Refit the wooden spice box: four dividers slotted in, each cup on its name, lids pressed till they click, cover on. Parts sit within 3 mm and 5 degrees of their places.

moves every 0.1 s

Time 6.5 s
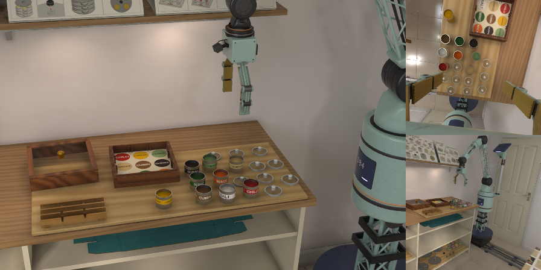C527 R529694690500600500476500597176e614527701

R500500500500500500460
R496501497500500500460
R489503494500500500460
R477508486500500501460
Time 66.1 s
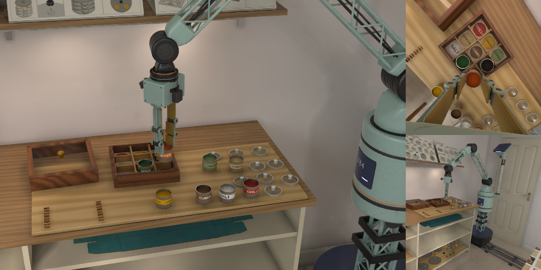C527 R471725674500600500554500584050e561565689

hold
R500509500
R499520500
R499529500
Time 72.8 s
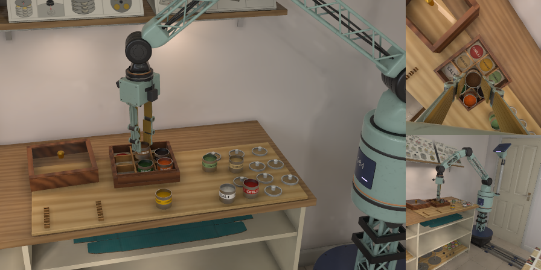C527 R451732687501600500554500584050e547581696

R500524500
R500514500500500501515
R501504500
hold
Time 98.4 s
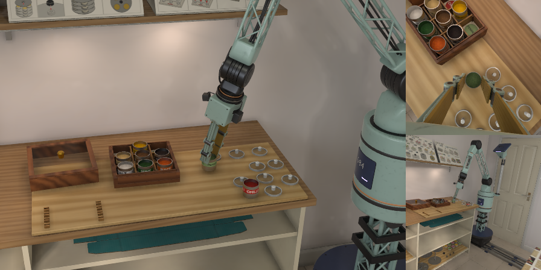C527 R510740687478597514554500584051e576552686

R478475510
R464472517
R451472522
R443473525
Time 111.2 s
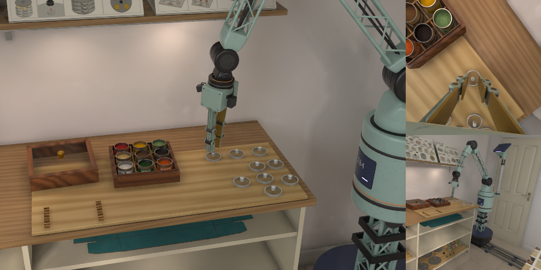C527 R513744707493600505554500584032e571554705

R501517500500500501468
R501510500
hold
R500501500500500500500
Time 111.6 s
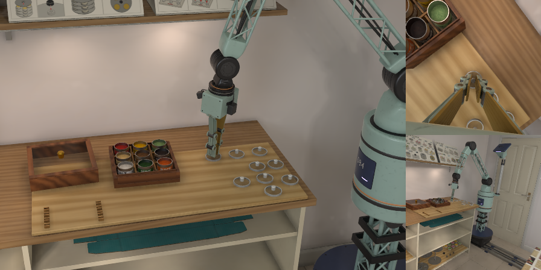C527 R513749707492600505554500584013e568557705

hold
hold
hold
hold
hold
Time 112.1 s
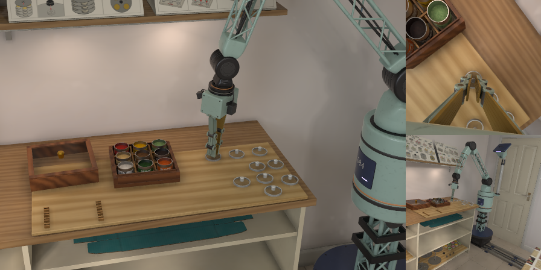C527 R513749707493600505554500584012e568557705

R500492500
R498482499
R491467495
R481459490
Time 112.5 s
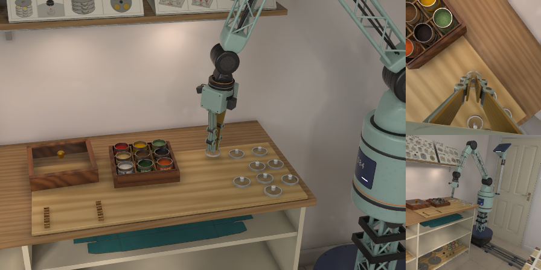C527 R512742706492600505554501584012e573552705

R466463482
R452474475
R442487470
R439493469
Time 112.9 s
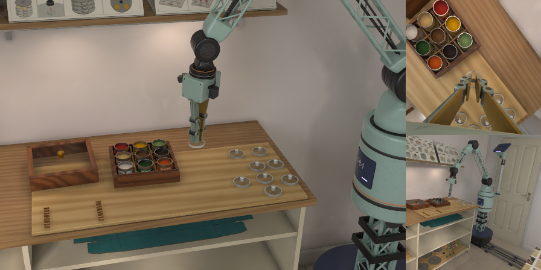C527 R495730697494600505554499584012e572553699

R438496468
R438498468
R439497468
R439497469
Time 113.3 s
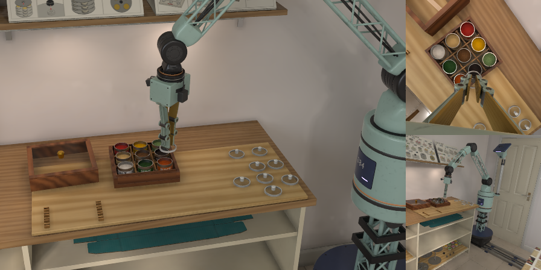C527 R470728684495600505554498584012e561565692

R439498469
R441498469
R448501473
R458503478
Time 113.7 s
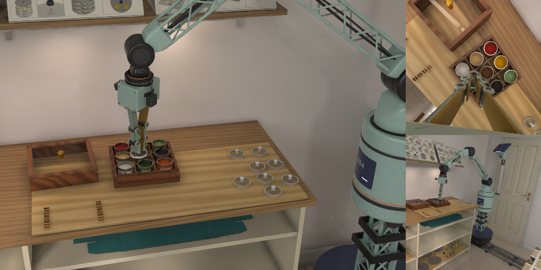C527 R446726671496600505554498584012e549580685

R471506485
R483507491
hold
R498503499
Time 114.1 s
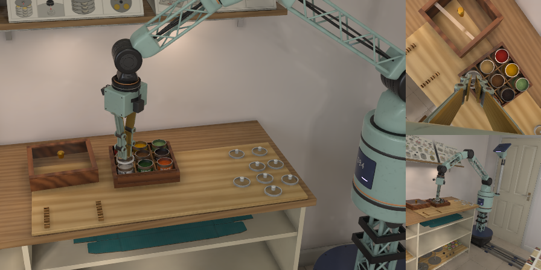C527 R438729667493600505554499584012e545587683

hold
hold
hold
hold
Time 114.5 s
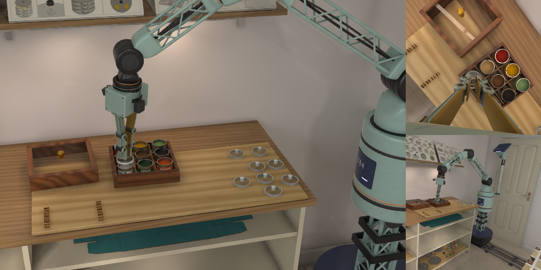C527 R438729667493600505554500584012e545586683

R499506500
R499512500
R499515500
R500512500
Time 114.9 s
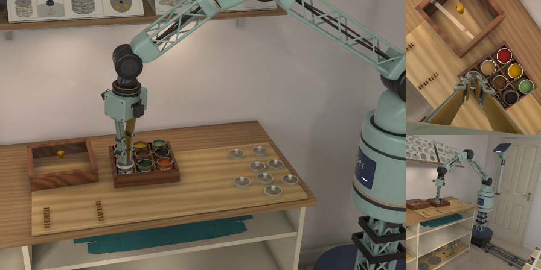C527 R438733667493600505554500584012e544588682

R500509500
R500508500
R500508500
R500508500
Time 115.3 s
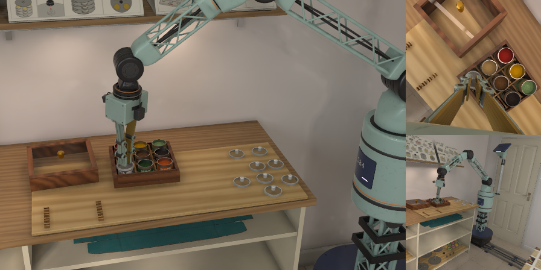C527 R438735667492600505554500584012e543589682

R500509500
hold
hold
R499504500
R499501500500500499520
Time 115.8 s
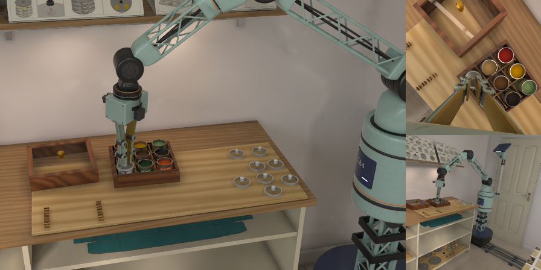C527 R438735667492600505554500584012e543589682

R500500500
hold
hold
hold
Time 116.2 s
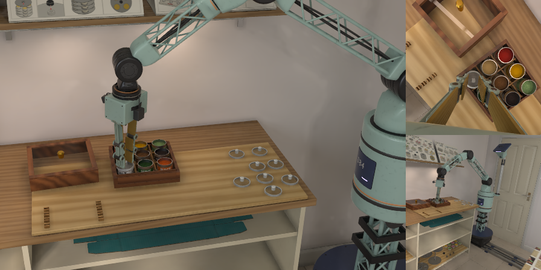C527 R438735667493600505554500584032e543590682

hold
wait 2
R502492500
R508484500
R527480500
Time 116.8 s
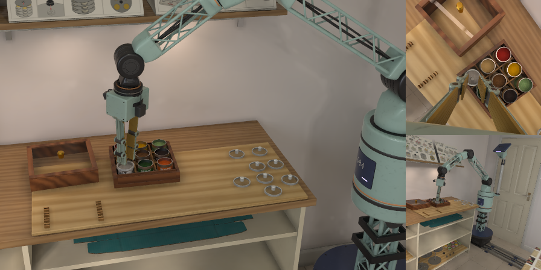C527 R440731667493600505554500584032e544587682

R547485499499500499500
R562494498
R568502498499500498500
R571508497499500497500
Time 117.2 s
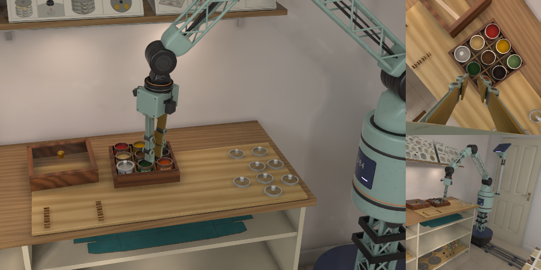C527 R466730667492600503554502584032e558570683

R571507498499500496500
R571507498499500495500
R571508498499500495500
R571508498499500495500
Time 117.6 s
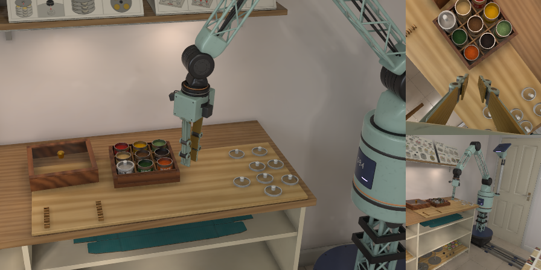C527 R495733666494600502554502584032e570557682

R570508497499500495500
R570508497499501495500
R569509498499501495500
R561509499499500495500
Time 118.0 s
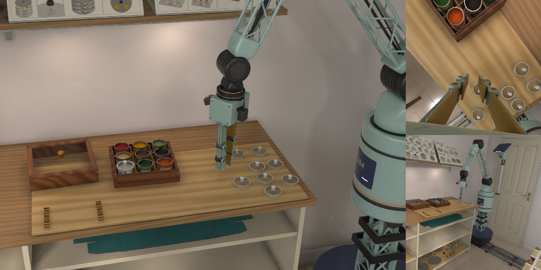C527 R524736666496600500555502584032e581549681

R550510499
R533511499
R519510499
R507507499
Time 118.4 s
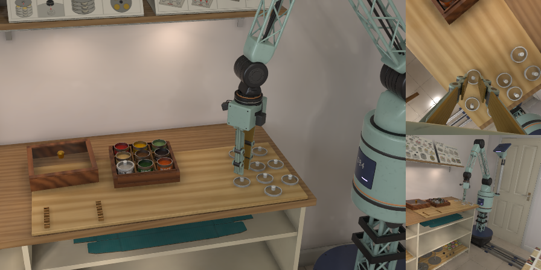C527 R536740665498600500554501584032e583547679

hold
R500500500
hold
hold
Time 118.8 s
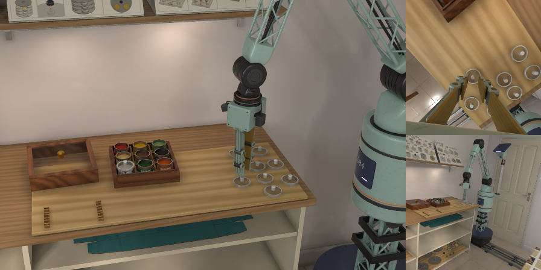C527 R537741665500600500554500584032e582548679

hold
R499509500501500502500
R499517500502500503500
R500521499502500503500
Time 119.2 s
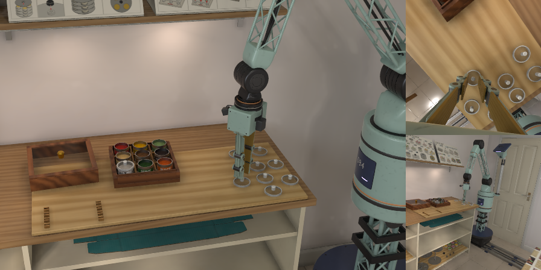C527 R536745665498600502554500584032e580550678

R501517499501500502468
R500510500
R500505500
hold
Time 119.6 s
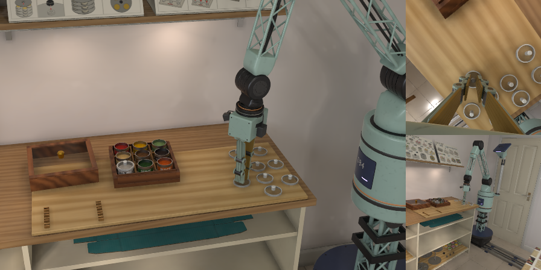C527 R537749665496600502554500584013e577553676

R500500500
hold
hold
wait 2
R499492500
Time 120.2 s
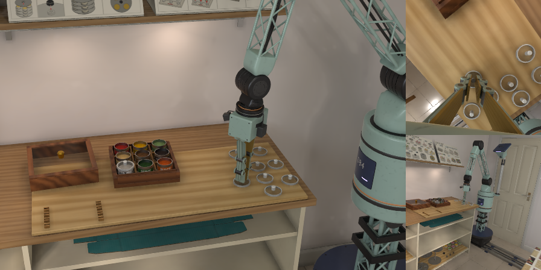C527 R536749665496600502554500584012e577553676

R496482501
R485469503
R471463506
R454469509
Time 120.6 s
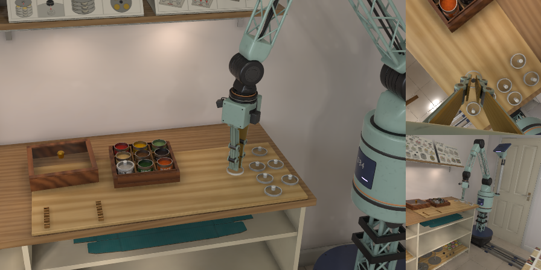C527 R528736667496600502554501584012e583547680

R440479511
R432489512
R431492513
R432493513
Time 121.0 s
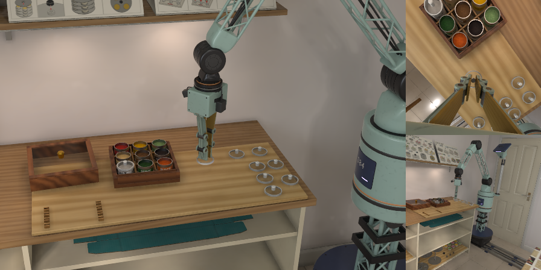C527 R501730671499600502554499584012e575552685

R431494514
R431494513
R431494513
R431494513
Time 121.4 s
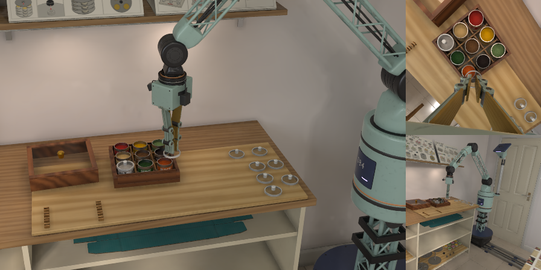C527 R473727676499600502554499584012e563563689

R432494513
R432495513
R433497512
R441502511
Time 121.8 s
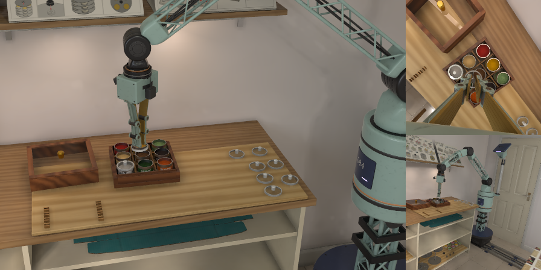C527 R449725681499600502554499584012e549578692

R452506509
R469511506
R484512502
R495509500
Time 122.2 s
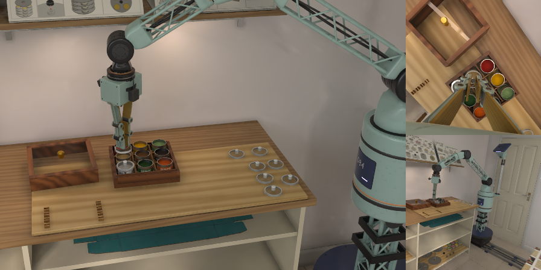C527 R434729683497600502554500584012e541590693

R499503500
hold
hold
hold
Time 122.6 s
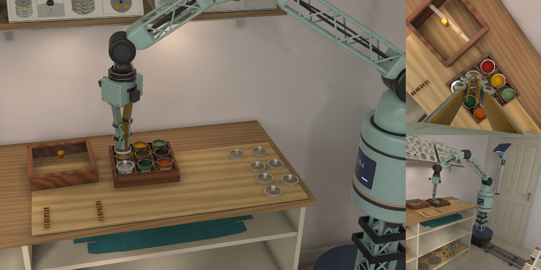C527 R435729683496600502554501584012e542589693

hold
hold
R500507499
R500512499
R500514499
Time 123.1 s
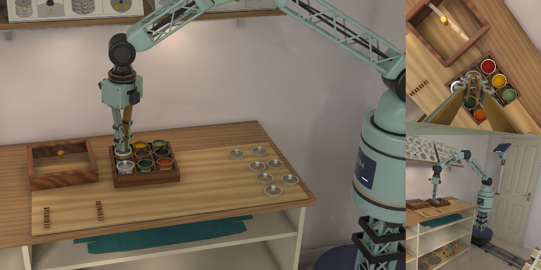C527 R434731683496600502554500584012e541590693

R500510500
R500509500500500500500
R500509500
R500508500
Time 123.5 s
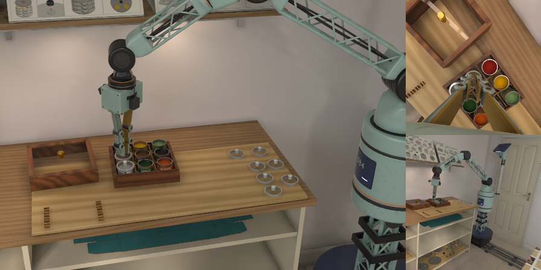C527 R434735683497600502554500584012e539593693

R500508500
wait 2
R500504500
R500500500500500500520
hold
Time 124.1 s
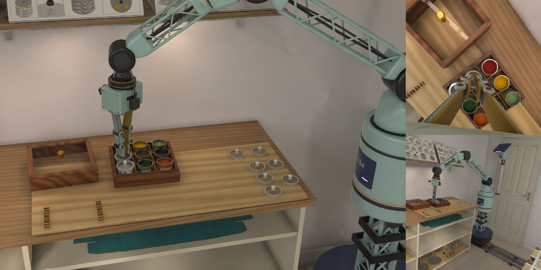C527 R434736683496600502554500584012e539593693

hold
hold
hold
hold
R502492500
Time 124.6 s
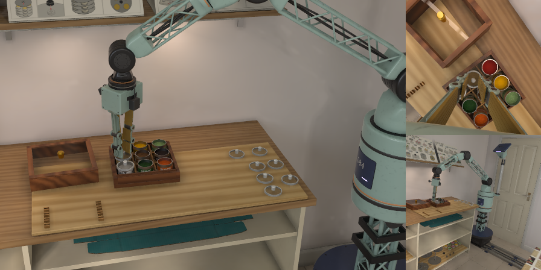C527 R434736683496600502554500584032e539593693

R508485502
R524480506501502501500
R541482511501505501500
R555489515502507501500
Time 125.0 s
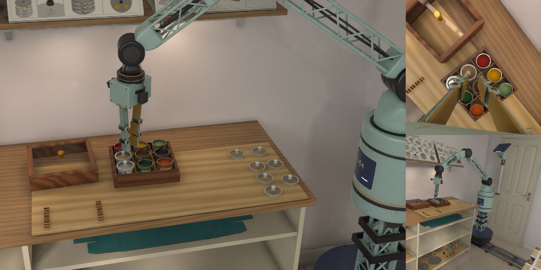C527 R441730685495600503556500583032e547581694

R561497518502508501500
R565504519503510500500
R566504519503511500500
R565504518503511500500
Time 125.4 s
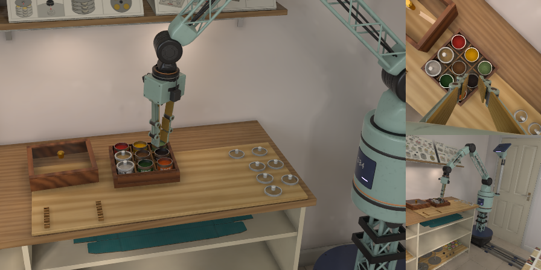C527 R469729693491599507567501574032e561563697

R565505519503512500500
R565504519504512499500
R564505519504512499500
R564505518504512499500
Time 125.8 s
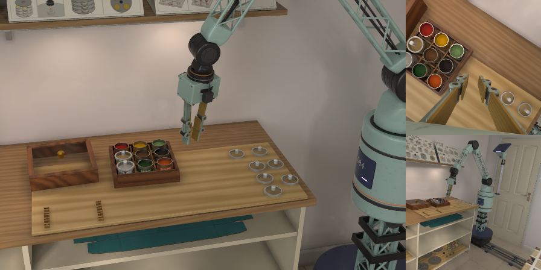C527 R496731701489599512579502562032e574552698

R565505519504511499500
R564505519503510499500
R561507519503508499500
R553510516503507499500
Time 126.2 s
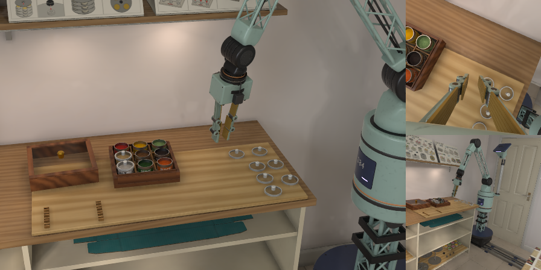C527 R523734709488598516586502550032e583544700

R541514512503506498500
R526515509502504498500
R512515505
R504509502
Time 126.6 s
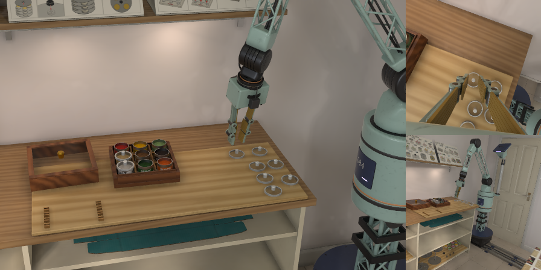C527 R535739713489598518589502545032e583545700

R501504500
hold
hold
hold
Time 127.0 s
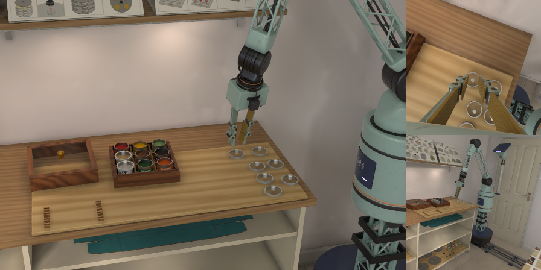C527 R535740713490598519589500545032e582545700

hold
hold
R500509500
R500518501
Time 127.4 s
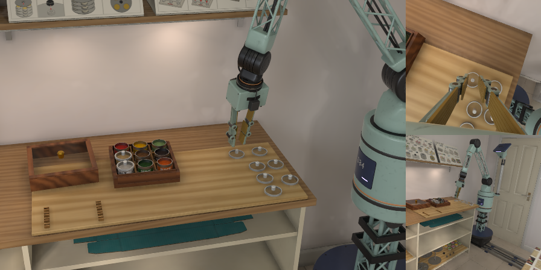C527 R535741713490598519589500545032e581546700

R499522501
R500518500500500500468
R500510499
hold
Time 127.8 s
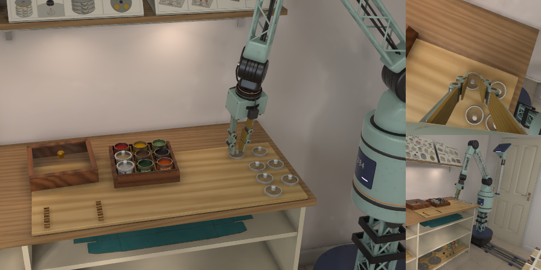C527 R535749713491598519589500545028e574552699

R500500500
hold
hold
hold
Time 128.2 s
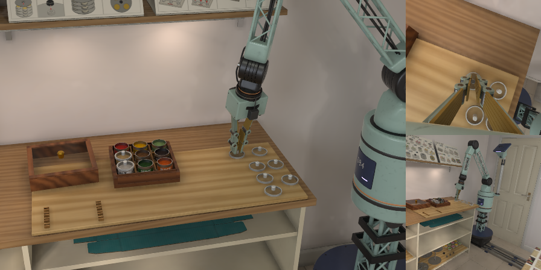C527 R535749713490598519589500545012e574552699

hold
hold
R499492500
R497483500
